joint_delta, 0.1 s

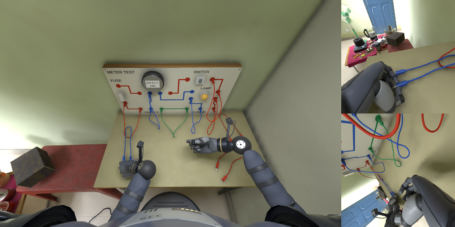R joints -8 30 -12 113 84 -62 84, 386 -75 156, -6 99 12, 43 14 -89, 17, tips 17 25 106, 17 69 108, 6 43 74, -10 40 66, -21 39 59. L joints -19 1 -25 109 -52 -93 132, 346 216 -3, 46 8 -88, 18 -98 0, 1, tips 18 -34 106, 19 -56 108, 7 -44 70, -10 -40 62, -21 -40 55. Torso joints 750. Base. Head 0 52. Camera 125 0 695, 62 0 -78, 0 -100 0

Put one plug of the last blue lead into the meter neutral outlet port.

R500500500500500500500501t500499500i500500500m500500500r500500500l500500500 L498500497518497492486499t500495497i501508496m500500497r500500497l501500499 B500500500 E500500
